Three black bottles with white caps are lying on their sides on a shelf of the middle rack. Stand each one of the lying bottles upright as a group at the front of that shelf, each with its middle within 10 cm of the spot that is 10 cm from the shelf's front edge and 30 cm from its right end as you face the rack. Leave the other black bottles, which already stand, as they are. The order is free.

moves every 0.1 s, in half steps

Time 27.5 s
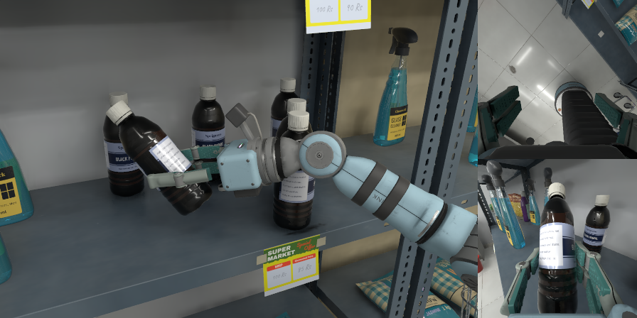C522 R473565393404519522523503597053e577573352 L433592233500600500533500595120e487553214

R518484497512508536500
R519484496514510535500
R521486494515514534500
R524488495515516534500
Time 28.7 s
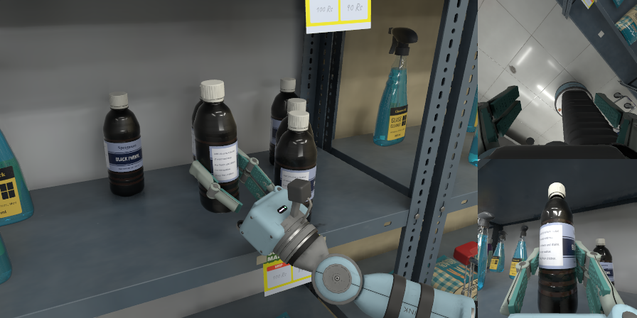C522 R491562392432453556565496576053e586592336 L432592233500600500533500595120e487553214

R530514503502538506500
R525520506500540503500
R519526508497538502500
R513528508496534501500
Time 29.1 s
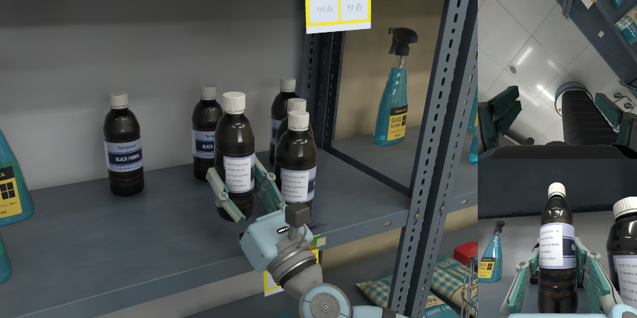C522 R497567393452451573584499555053e581597328 L433592233500600500533500595120e487553214

R506522505497526500500
R502512503497516500500
hold
hold
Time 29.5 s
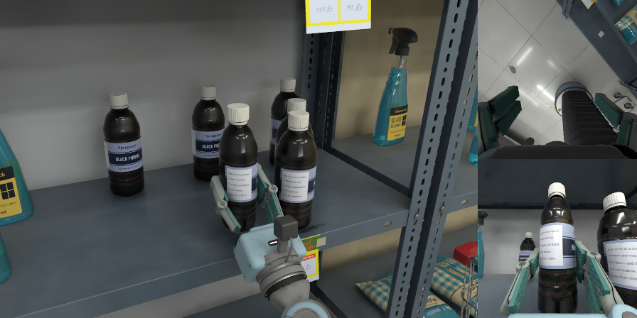C522 R498571394462453580590500543053e576598324 L432592233500600500533500595120e487553214

hold
R500496497
hold
R500496497
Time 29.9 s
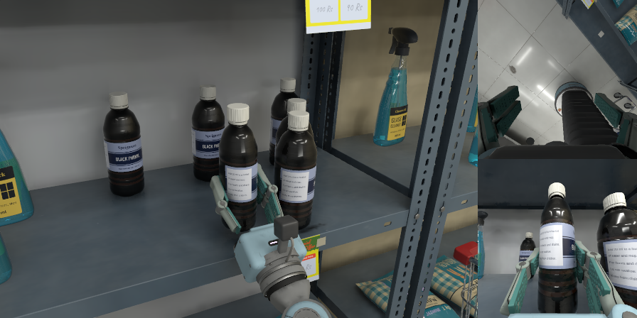C522 R498571394461453579590500544053e576598324 L432592233500600500533500595120e487553214

R500494497
hold
hold
hold
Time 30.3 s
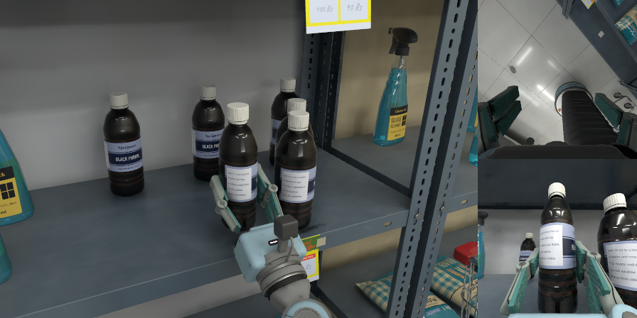C522 R498570394461453579590500544053e576598324 L432592233500600500533500595120e487553214

R500512497503500500500
R500526497
R502526499503500500500
R501518502
